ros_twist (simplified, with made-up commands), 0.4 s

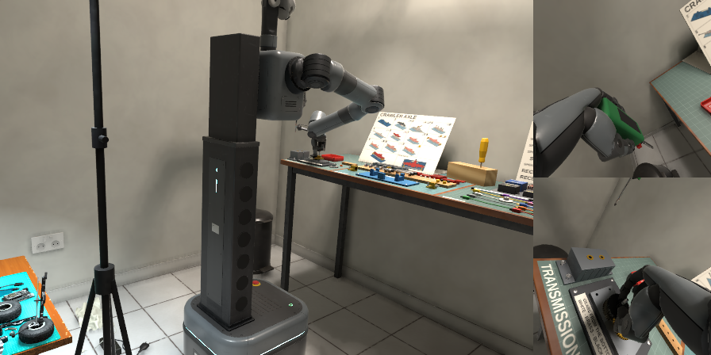R 521 133 838, 7 4 -100, 85 51 8, 2, tips 17 32 106, 25 56 108, 6 44 71, -13 40 63. L 646 401 1071, 0 0 -100, -100 -8 0, 36, tips 16 -18 123, 26 -70 124, 6 -70 125, -16 -87 121. Base. Camera -980 -1181 1135, 65 73 -21, 75 -66 5

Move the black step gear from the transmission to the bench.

right_twist: {linear: {x: 0.001, y: 0.000, z: 0.087}, angular: {x: 0.00, y: 0.00, z: 0.01}}
right_gripper: {position: 0.000}
right_thumb: {thumb_x: 0.000, thumb_y: 0.000, thumb_z: 0.000}
right_index: {index_x: 0.000, index_y: -0.003, index_z: 0.000}
right_middle: {middle_x: 0.000, middle_y: 0.000, middle_z: -0.007}
right_ring: {ring_x: 0.000, ring_y: 0.000, ring_z: -0.007}
left_twist: {linear: {x: 0.000, y: 0.000, z: 0.000}, angular: {x: 0.00, y: 0.00, z: 0.00}}
left_gripper: {position: 0.021}
left_thumb: {thumb_x: 0.000, thumb_y: 0.000, thumb_z: 0.000}
left_index: {index_x: 0.000, index_y: 0.000, index_z: 0.000}
left_middle: {middle_x: 0.000, middle_y: 0.000, middle_z: 0.000}
left_ring: {ring_x: 0.000, ring_y: 0.000, ring_z: 0.000}
cmd_vel: {linear: {x: 0.000, y: 0.000}, angular: {z: 0.000}}
